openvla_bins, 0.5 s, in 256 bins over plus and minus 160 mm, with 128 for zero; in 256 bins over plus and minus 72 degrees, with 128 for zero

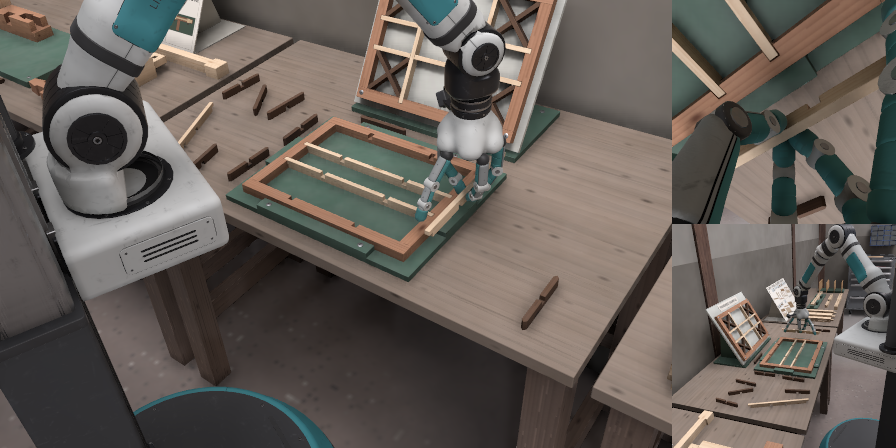R 213 -55 1140, 9 76 64, 79 33 -51, 5, tips 0 -10 145, 95 -31 143, 6 9 146, -6 9 146, -93 -30 143. Base. Camera 769, -8 -77 -63

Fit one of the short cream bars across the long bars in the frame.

61 104 169 130 129 127 0 128 128 128 126 128 129 128 128 128 128 128 128 129 128 128 128 128 128
